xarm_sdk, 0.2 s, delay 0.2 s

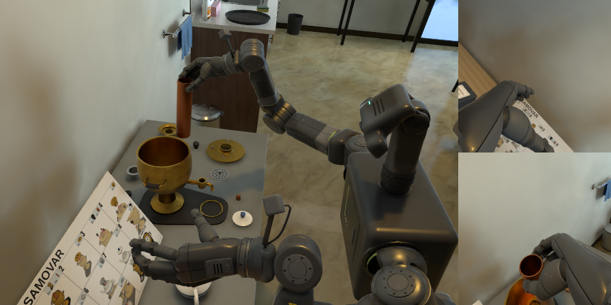R 600 -317 462, 64 47 -61, 59 -80 0, 40, tips 14 18 124, 21 72 126, 3 73 126, -13 68 121, -28 85 109. L 492 242 465, 73 -64 -24, -66 -75 -1, 96, tips 15 12 123, 21 -106 124, 4 -106 125, -13 -107 122, -28 -104 102. Base. Camera 362 611 921, 8 -80 -60, -99 -14 6
right.set_servo_cartesian([599.8, -317.3, 462.1, -179.9, -52.4, 36.4])
right.set_gripper_position(351)
right.move_thumb(14.4, 17.9, 124.3)
right.move_index(20.6, 72.0, 125.5)
right.move_middle(3.5, 73.2, 125.7)
right.move_ring(-12.9, 68.1, 121.4)
right.move_little(-27.5, 84.9, 109.4)
left.set_servo_cartesian([491.9, 241.9, 464.5, -178.6, -76.2, -42.3])
left.set_gripper_position(850)
left.move_thumb(15.1, 12.0, 123.1)
left.move_index(21.1, -105.6, 124.2)
left.move_middle(4.0, -106.2, 125.3)
left.move_ring(-12.6, -106.9, 121.5)
left.move_little(-28.1, -104.4, 102.2)
base.move(0.0, 0.0, 0.0)

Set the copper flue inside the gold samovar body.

right.set_servo_cartesian([649.0, -262.7, 459.9, -180.2, -52.5, 31.4])
right.set_gripper_position(218)
right.move_thumb(15.6, 52.0, 114.3)
right.move_index(20.1, 53.3, 120.6)
right.move_middle(4.4, 60.6, 121.2)
right.move_ring(-12.2, 63.1, 120.8)
right.move_little(-27.5, 83.9, 109.4)
left.set_servo_cartesian([491.7, 242.4, 464.6, -178.3, -76.2, -42.7])
base.move(0.2, -0.2, 0.0)
